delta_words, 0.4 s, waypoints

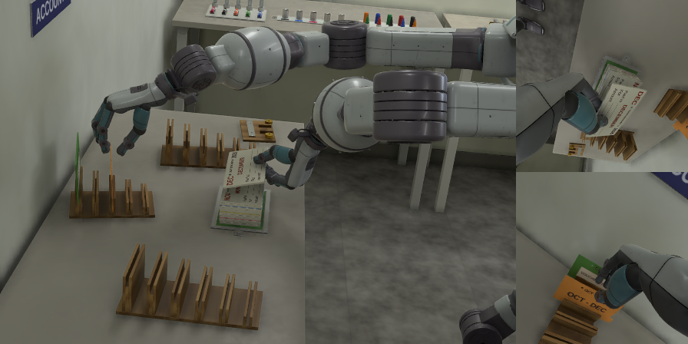R -264 753 1695, -28 96 -5, -95 -28 -14, 15, tips 21 40 153, 34 75 155, 9 76 155. L 73 786 1724, -73 27 62, -29 -96 7, 0, tips 21 -48 152, 29 -66 154, 6 -66 154. Base. Camera 907, 4 42 91, 100 -8 0

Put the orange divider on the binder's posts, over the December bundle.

R left 4 down 10 near 1 ccw 1 tipright 2 close 1t500500500i500500500m500500500 L left 2 down 6 near 2 tipnear 2 tipright 2t504467485i500525488m501511494 B500500500
